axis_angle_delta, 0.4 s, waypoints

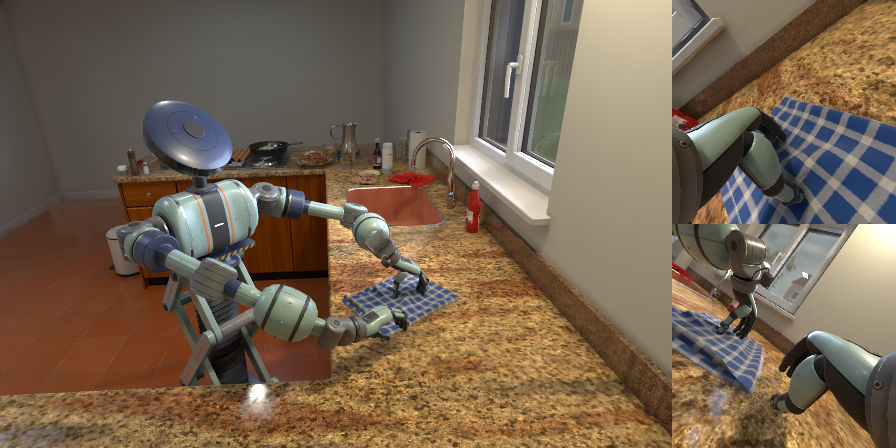R 693 152 45, 16 59 -79, 19 77 61, 36, tips 15 22 124, 21 73 125, 4 72 125, -12 73 121. L 599 380 16, 1 1 -100, -59 -81 -1, 75, tips 15 1 124, 21 -90 125, 4 -89 125, -12 -85 122. Camera 1242 -621 771, -64 66 -39, 73 68 -3

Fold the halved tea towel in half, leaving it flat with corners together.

right position: 0.0 0.0 0.0; gripper: 3.6; thumb: 0.0 0.0 0.0
left position: -0.2 -0.2 -0.3; rotation: -0.24 0.17 -0.96 1.9; gripper: 9.4; thumb: 0.0 0.9 0.0; index: 0.0 -0.9 0.1; middle: 0.0 -1.4 0.0; ring: 0.0 -1.8 0.0
